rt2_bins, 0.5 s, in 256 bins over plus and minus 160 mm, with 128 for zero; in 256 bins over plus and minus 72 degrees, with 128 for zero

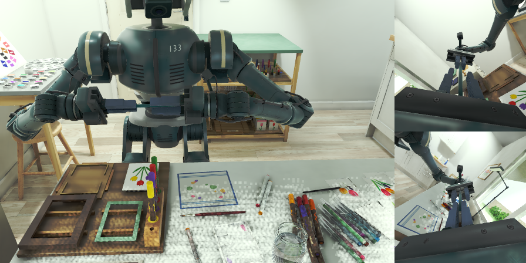R 383 -45 298, 0 100 1, 58 -1 82, 7. L 385 15 297, 0 -100 0, -56 0 -83, 30. Base. Camera 1084 92 601, -88 4 -48, 4 100 0

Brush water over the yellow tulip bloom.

0 128 128 128 128 128 128 255 128 128 128 128 128 128 254 128 128 128
